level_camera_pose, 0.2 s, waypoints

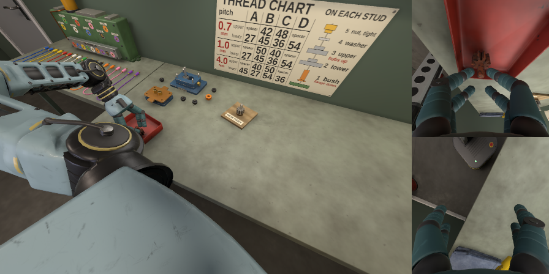R 408 244 -35, -1 100 -1, -4 1 100, 112, tips 19 -66 131, 19 66 131, -19 66 131, -19 -66 131. L -262 450 392, 44 87 -24, 48 0 88, 19, tips 18 18 131, 19 -18 131, -19 -18 131, -19 17 131. Base. Head 47 52. Camera 514, 0 79 61, 100 0 0
R602561241499600499496501600112t500500500i500500500m500500500r500500500 L434613348544587476548500588019t500500500i500500500m500500500r500500500 B500500500 E500500

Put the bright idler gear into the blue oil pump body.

L434611348544587476548500588019
